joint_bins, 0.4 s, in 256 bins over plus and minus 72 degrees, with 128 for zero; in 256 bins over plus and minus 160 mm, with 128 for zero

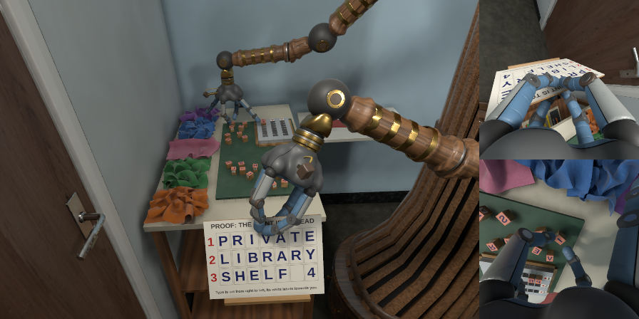R joints 37 39 -36 50 21 -84 107, 741 -494 840, 0 0 -100, -45 -89 0, 28, tips 0 -23 179, 144 0 159, 0 24 179, -146 0 158. L joints -49 -11 49 125 -19 -88 -141, 587 402 1029, 48 44 -76, 58 49 65, 4, tips 0 11 175, 11 0 175, -1 -12 176, -11 -1 175. Torso joints 557. Base. Camera 575 835 1484, 9 -83 -55, -100 -6 -8

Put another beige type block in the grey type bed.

126 129 129 122 128 133 127 36 128 128 128 128 128 128 128 128 128 128 128 128 128 128 128 128 128 128 128 0 128 128 128 128 128 128 128 128 128 128 128 128 128 128 128 128
